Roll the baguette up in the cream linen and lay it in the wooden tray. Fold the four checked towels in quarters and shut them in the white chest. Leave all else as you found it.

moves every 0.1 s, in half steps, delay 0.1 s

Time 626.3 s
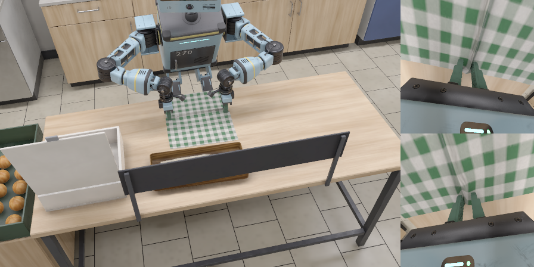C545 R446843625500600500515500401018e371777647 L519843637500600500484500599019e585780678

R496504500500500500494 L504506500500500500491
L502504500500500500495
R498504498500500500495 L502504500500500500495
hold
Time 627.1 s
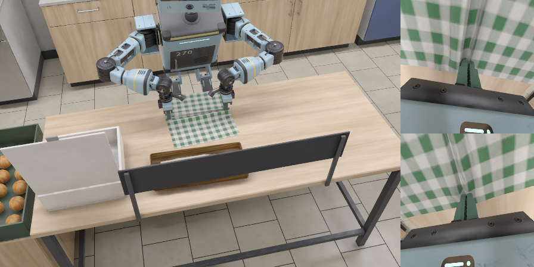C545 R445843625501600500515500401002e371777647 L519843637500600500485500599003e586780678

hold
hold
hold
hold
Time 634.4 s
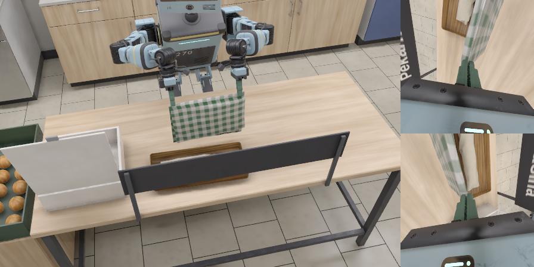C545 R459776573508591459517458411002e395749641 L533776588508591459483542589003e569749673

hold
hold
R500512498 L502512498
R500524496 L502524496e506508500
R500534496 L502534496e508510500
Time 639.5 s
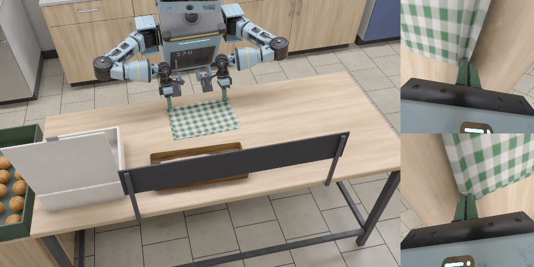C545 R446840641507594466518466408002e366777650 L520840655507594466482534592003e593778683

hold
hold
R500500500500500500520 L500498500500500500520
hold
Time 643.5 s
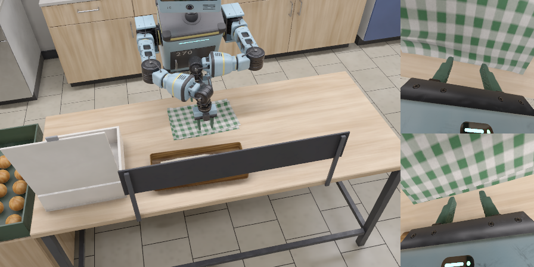C545 R494833594500600500598500519052e429774636 L482832649502600494402500481060e559779665

hold
hold
hold
R502506500504500500500 L498506502500498500497
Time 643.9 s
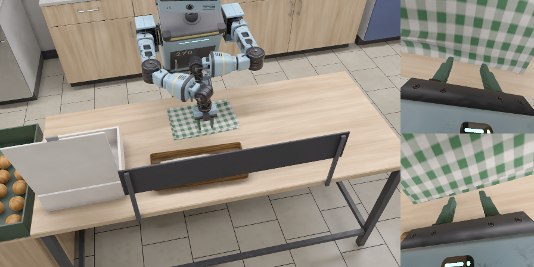C545 R494833594500600500598500519052e429774636 L482832649502600494402500481060e559779665

R504514500508500500500 L496516504500498500496
R506524500508500502500 L496526506e500510500
R506530498508500502497 L494532506e498512500
R506530498508500502500 L494532506e496514500
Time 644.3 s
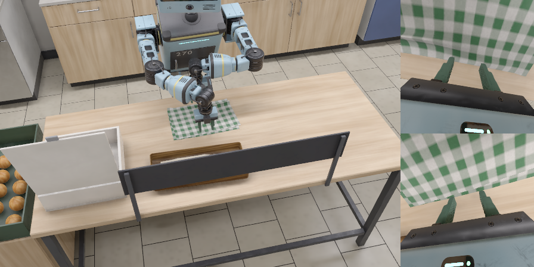C545 R495837595499600505598500519051e432776637 L482836649502600494402500480056e558781665

R504526500508500500500 L496528504
R502520500 L498522502
R500516500502500500500 L498516500
R500512500 L500510500
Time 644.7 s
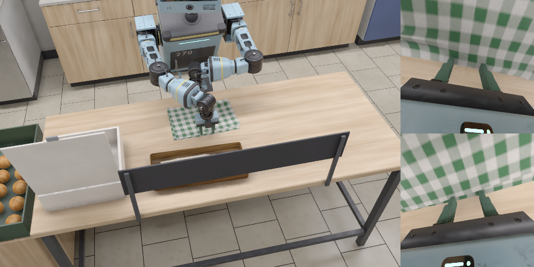C545 R496841595498599510598500519049e437780638 L481842650502600494402500480056e558784665

R500508500 L500506500500500500497
L500504500
hold
hold
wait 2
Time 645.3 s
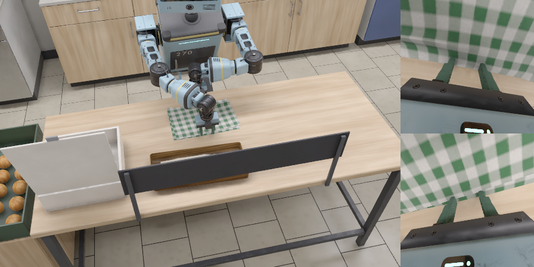C545 R496843595498599510598500519049e438781639 L481843650501600493402500480053e557785665

R500502500
L500506500
hold
R498502498
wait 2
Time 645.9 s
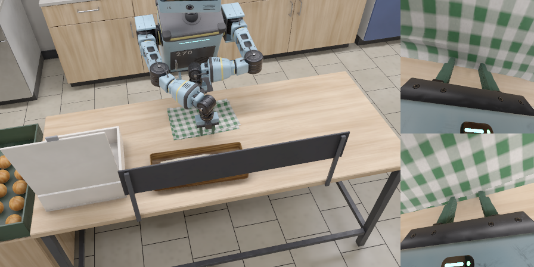C545 R496843595498599510598500519049e438781639 L481843650501600493402500480053e558785665

R500504500
hold
R500504500
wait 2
R500504500500500500492 L500506502500500500491
R500504502500500500490 L500506502500500500490
R500504502500500500493 L500506504500502498490
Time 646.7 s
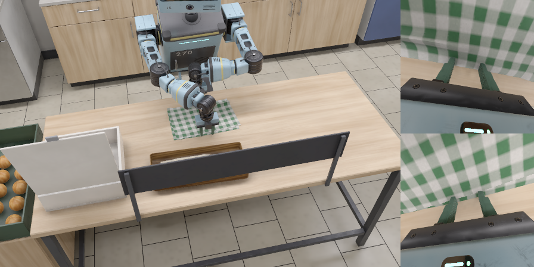C545 R496844595498599510598500519047e438781639 L481843650501600493402500480053e558785665

R500504502500500500490 L502506502500500498490
L502506504500500500490
R502504504502500498490 L502506502500500500490
R502504504502500498490 L500506502
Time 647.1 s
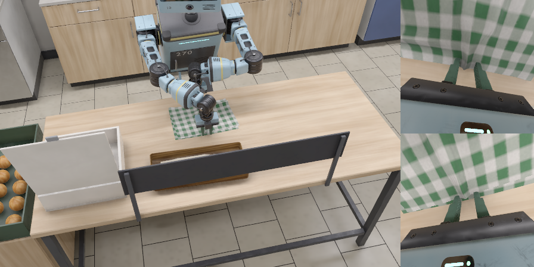C545 R496844595497599510598501519029e437781639 L481843651501600493402499481032e558785665

R500504504500500500493 L500506502502500498490
L500506504
R500504502500500500494 L502506504500500500493
R500504504500500500494 L502506504500500500493
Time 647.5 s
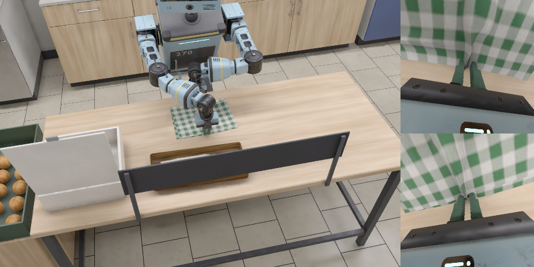C545 R496844596498599510598500519013e437781638 L480843651501600493402500481014e557785665

R502504504500500498495e498494496 L500506502
hold
hold
hold
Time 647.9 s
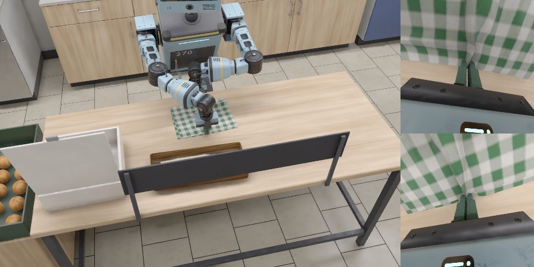C545 R496844596498600510598500518002e436780638 L481843651501600493402500481005e558785665

hold
R500498502 L500500502
R500490502 L500492502
R500476500498498500500 L500478500
R500466500 L500468498
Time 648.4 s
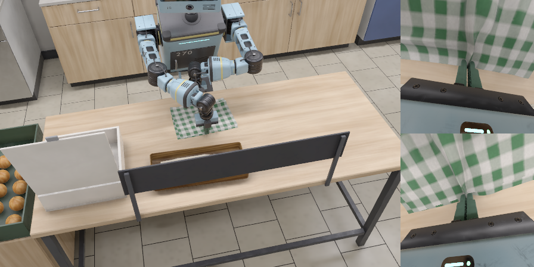C545 R496843596498600510598500519002e435779638 L481842652501600493402500481005e558785665

R500462500498500500500 L502466500
R500466500498500500500 L502466500
R500474502498500500500 L500474500
R500480500498500500500 L500482500
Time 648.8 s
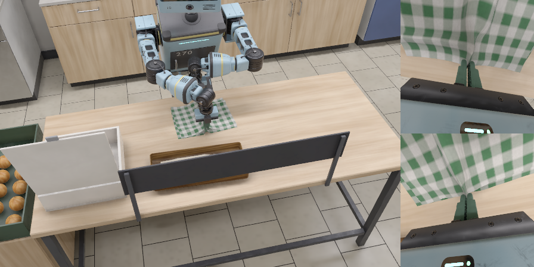C545 R496835596498600508598500519002e434776637 L481835652501600493402500481005e558781665

R498490500 L500490500
hold
hold
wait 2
R500506508496500500500
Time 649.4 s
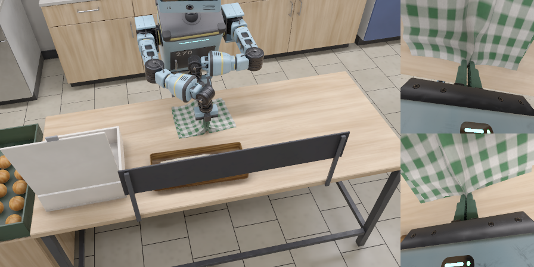C545 R495833596498600507598500519002e433774637 L481833652501600493402500481005e558780665

R497510516492500498500
R495514522492500498500
R495516522492500498500
R497518518
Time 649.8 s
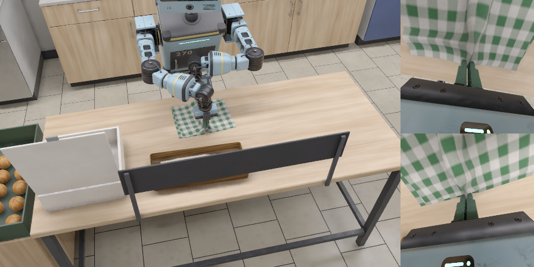C545 R495834598499600503598500519002e427774636 L481833652501600493402500481005e558780665

R499516512
R500514506e496502500
R500512502500500500513e500498500
R500506502
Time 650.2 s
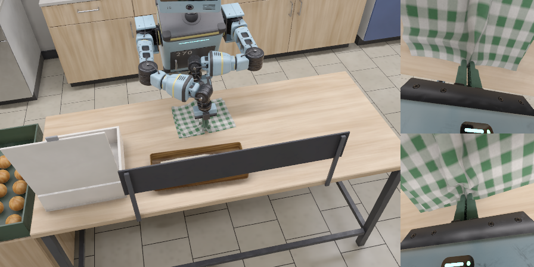C545 R494838602500600500598500519002e424776636 L481833652501600493402500481005e558780665

R500502502500500500524
R500502500
R500502498
hold
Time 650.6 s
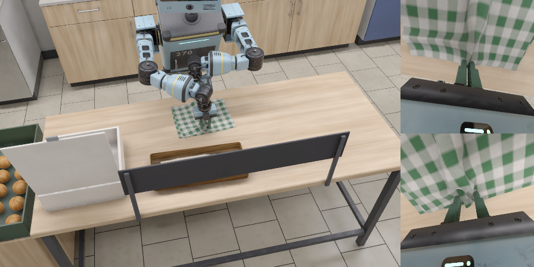C545 R494839602500600500598500519029e424776636 L481833652501600493402500481005e558780665

R500500500500500500515
hold
hold
hold
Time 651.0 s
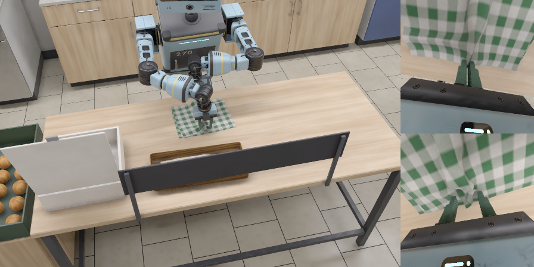C545 R494839602500600500598500519044e424776636 L481833652501600493402500481005e558780665

hold
R500490500
R500478500
R502470498
R502470496
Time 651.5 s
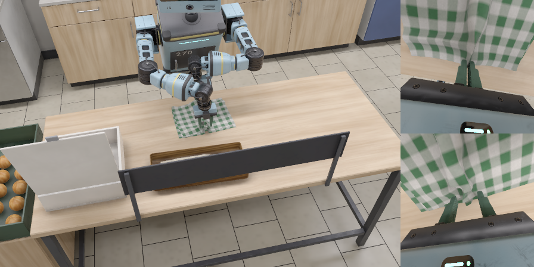C545 R494836602500600500598500519044e424775636 L481833652501600493402500481005e558780665

R505478490
R505488484
R505496482
R505498482
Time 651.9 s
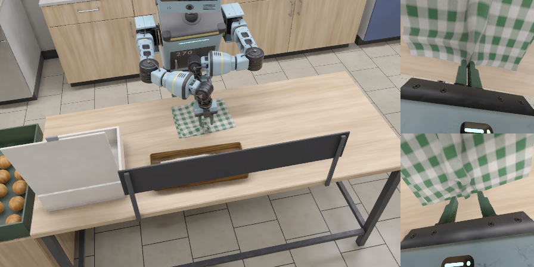C545 R495832599500600500598500519044e426773636 L481833652501600493402500481005e558780665

hold
R500500496
R500500500
hold
R500502500500500500496
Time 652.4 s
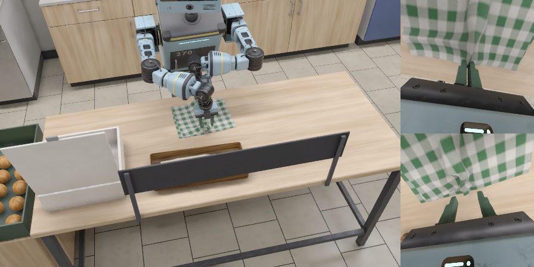C545 R496832597500600500598500519044e428773636 L481833652501600493402500481005e558780665

R498510498
R498520498500500500494
R498528496
R498532496
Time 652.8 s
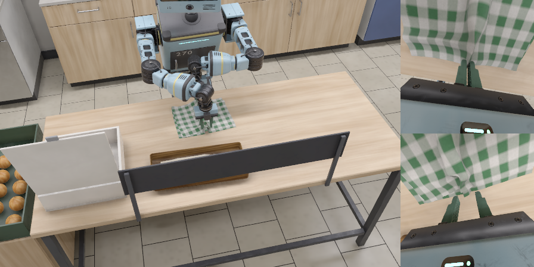C545 R495835597500600500598500519036e428774636 L481833652501600493402500481005e558780665

R498530498
R500522500
R500516502
R500514502
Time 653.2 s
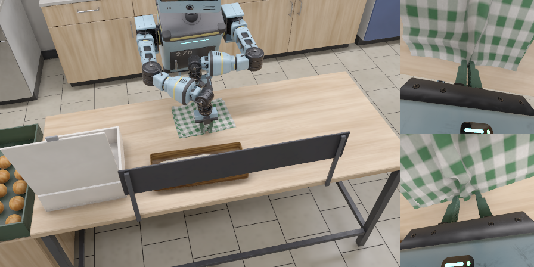C545 R495840597500600500598500519036e429777636 L481833652501600493402500481005e558780665

R500514500e502500500
R500512500
R500506500
hold
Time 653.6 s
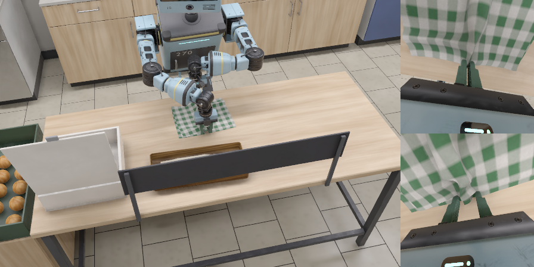C545 R495843597500600500598500519036e429778636 L481833652501600493402500481005e558780665

hold
hold
R500502500
R500504500
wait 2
R500502500500500500490
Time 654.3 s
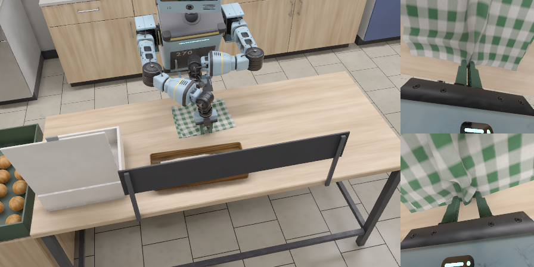C545 R495843597500600500598500519036e429778636 L481833652501600493402500481005e558780665

R500502498500500500490
R500502498500500500496
R502502500500500500503
hold
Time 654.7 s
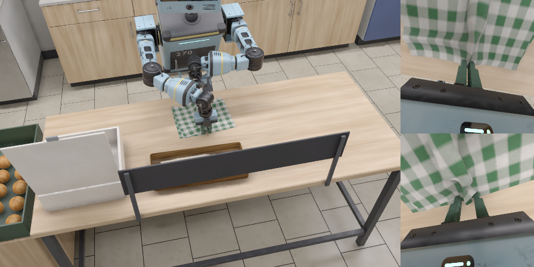C545 R495843597500600500598500519029e429778636 L481833652501600493402500481005e558780665

R500502500500500500490
R500502498500500500490
R500502498500500500490
R500502500500500500503
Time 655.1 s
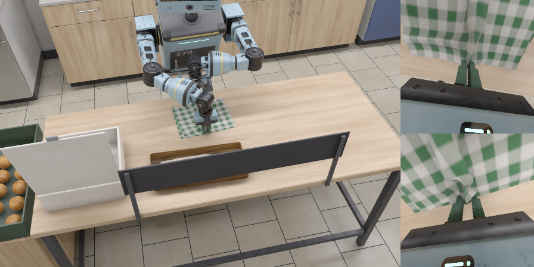C545 R495843597500600500598500519019e429779637 L481833652501600493402500481005e558780665

R500502500500500500494
R500502498
hold
hold
R500502498498500498493
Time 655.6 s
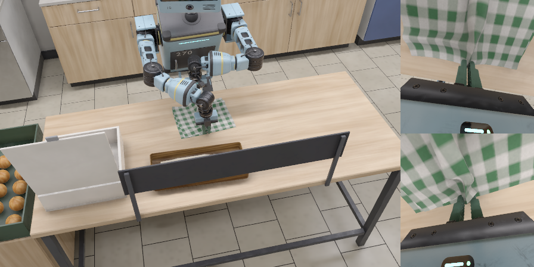C545 R495843596499600500598501519014e430779637 L481833652501600493402500481005e558780665

R500502498498500498493
R500502498500500500494
R500502498500500500494
hold
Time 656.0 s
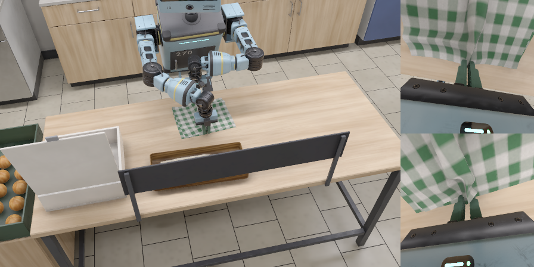C545 R495843596500600500598500519012e429779637 L481833652501600493402500481005e558780665

hold
hold
hold
R500496500
R500488500
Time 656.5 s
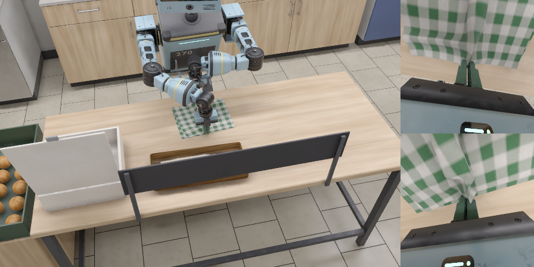C545 R495843596500600500598500519003e429779637 L481833652501600493402500481005e558780665

R500476498
R500468500
R500466500
R498466500
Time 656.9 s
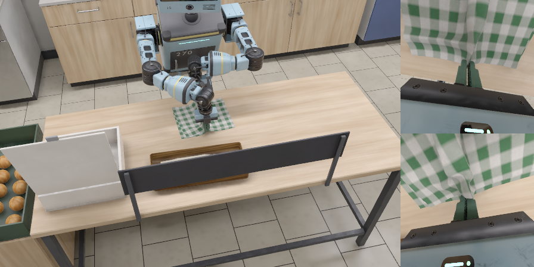C545 R495838596500600500598500519003e429776636 L481833652501600493402500481005e558780665

R498472500
R500482500
R500492500
hold
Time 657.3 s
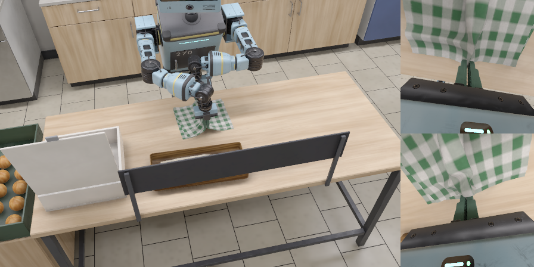C545 R495833596500600500598500519003e428774636 L481833652501600493402500481005e558780665

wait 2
R500492500500498500500 L500492500
R500484500 L500484500500498500500
R500472500500498500500 L500472500e502478500
R498464500 L502464500500498500500
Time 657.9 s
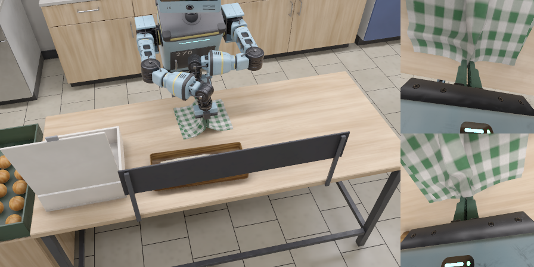C545 R495831596500600500598500520003e428773636 L481831652501600493402500480005e558779665

R498454500500498500500 L502456500500498500500
R498452502500496500500 L502452500500498500500
R498450500e500470502 L502450500500498500500
R498452500e504468502 L502452500500498500500
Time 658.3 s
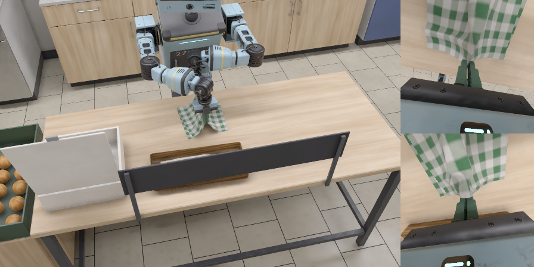C545 R495823596500600500598500521003e428768636 L481823652501600493402500479005e558773665

R496454500502502500500 L504454500500502500500
R496456500502506500500 L504456500500506500500
R494456500500508500500 L504456500500506500500
R492454500500508500500 L506456500500508500500e502468504
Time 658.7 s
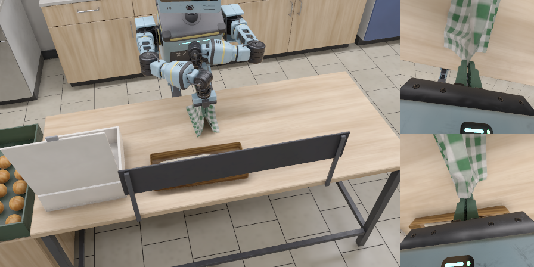C545 R494813596500600500598500521003e428762637 L482813652501600493402500479005e558768665

R490454497500508500500 L506454500500508500500e508454506
R490456497500508500500e500488502 L508456502500508500500e507448510
R490458499500508500500e496476504 L508458502500508500500e507458512
R488464499500510500500 L510462501500510498500
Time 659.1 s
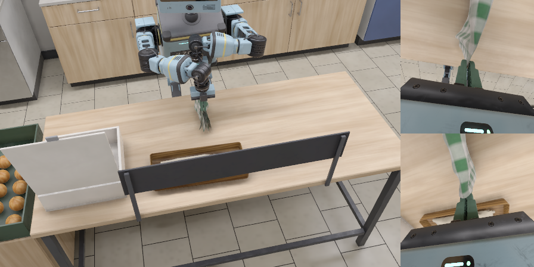C545 R492802596500600500599500514003e428758638 L483802652501600493401500486005e560759667

R484464497500516498500 L512464499500518496500
R480466497500526494500 L516466497500526496500e507470510
R474466495498530494500 L520468493500530494500e511462515
R470470496498530494500 L523470489500530494500e509470513
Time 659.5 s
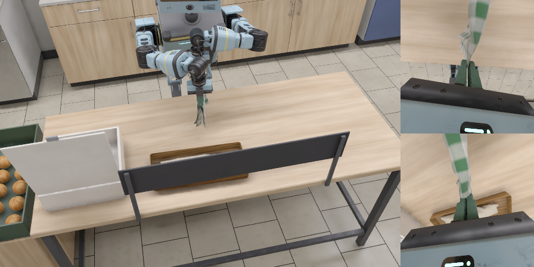C545 R489794595502600500600498501003e424753638 L486794652502600493400502499005e561753669

R466472496498530494500 L527470485500530492500e513470515
R462470494498532494500 L531470482500530492500e515468517
R460472494500530494500 L531472480500530494500e515476515
R460474496500530494500 L529474478500530494500e513476515
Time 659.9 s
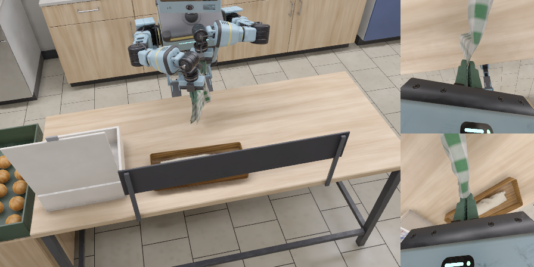C545 R481787594506600497597493478003e415750639 L492787648506600492403507522005e564746672

R460476496500530494500 L529476476500530494500e511472517
R464478496498530494500 L527478475500530494500e507480512
R468480498498530494500 L525478473500530492500e506492506
R472480498498530494500 L521480473500530492500e502494504
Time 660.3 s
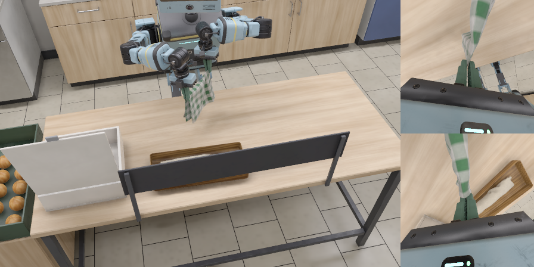C545 R474783593509599495591490459003e406748640 L498783644507599491409511541005e566741675

R474482501498530494500 L518482471498530494500e502486508
R476484503496530496500 L516484469496530496500e501478512
R476482507494530498500 L516482465494530496500e502484508
R475482513494530498500 L516482461494528494495e500496502
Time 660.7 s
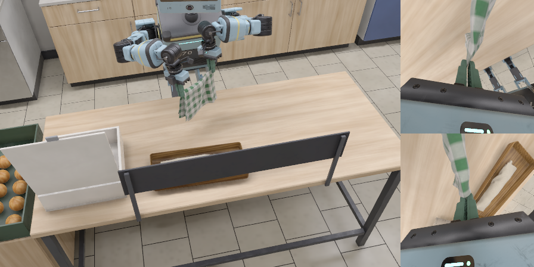C545 R467778593512599489576484438003e399747641 L502778637510599487423515562005e567739676

R475484517496528496500 L516484457494528496500e498502498
R475488517496528496500 L516486455494530496500e498502498
R475486519496530496500 L516486455494530496500
R477486521496530496500 L514486455494530494500
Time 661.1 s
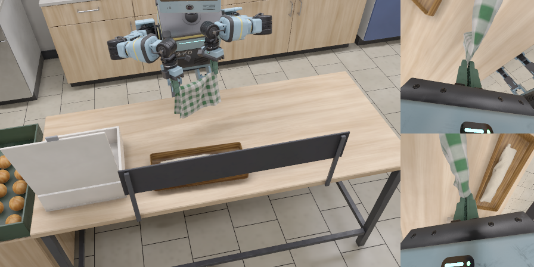C545 R462775596511598483563480425003e392744644 L506775629510598482437520575004e566738677

R479488519496528496500 L512486457494530494500
R479488517494528496500 L510488460494530496500
R483490517494530498500 L510490466494528496500
R487492515496530498500 L510492472494528496500
